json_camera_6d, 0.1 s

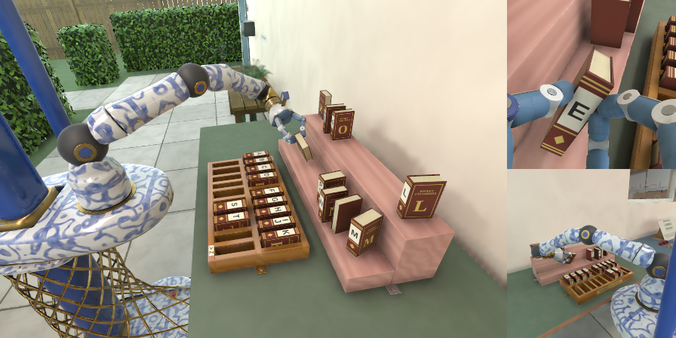R 145 -106 901, 43 77 -47, -84 53 9, 16, tips 0 -24 146, 7 11 141, -6 11 141. Base. Camera 1430, -7 -84 -55
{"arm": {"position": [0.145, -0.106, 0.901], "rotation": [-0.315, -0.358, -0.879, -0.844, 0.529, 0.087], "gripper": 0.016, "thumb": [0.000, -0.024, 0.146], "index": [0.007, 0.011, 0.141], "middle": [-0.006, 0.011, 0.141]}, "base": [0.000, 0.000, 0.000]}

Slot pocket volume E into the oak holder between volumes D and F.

{"arm": {"position": [0.133, -0.107, 0.882], "rotation": [-0.587, -0.100, -0.803, -0.749, 0.445, 0.492], "gripper": 0.002, "thumb": [0.000, -0.003, 0.136], "index": [-0.003, -0.001, 0.133], "middle": [0.005, -0.003, 0.133]}, "base": [0.000, 0.000, 0.000]}
